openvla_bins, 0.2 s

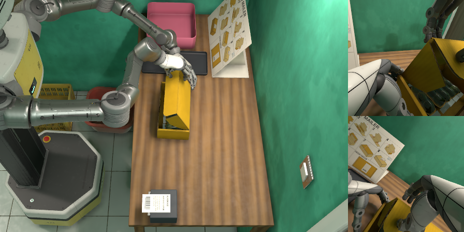R 17 -187 1772, 10 52 85, 100 -5 -9, 47, tips 13 19 134, 25 82 136, 7 82 136, -11 82 132. L 28 -154 1907, -21 95 25, -96 -24 12, 104, tips 9 10 133, 25 -117 133, 5 -113 136, -12 -113 132. Base. Camera 2418, 4 -52 -85

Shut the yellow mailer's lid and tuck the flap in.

127 128 127 128 128 128 108 128 128 128 128 128 128 128 128 128 128 128 128 127 128 128 128 128 128 255 128 128 128 128 130 129 129 128 127 128 128 128 128 128 128
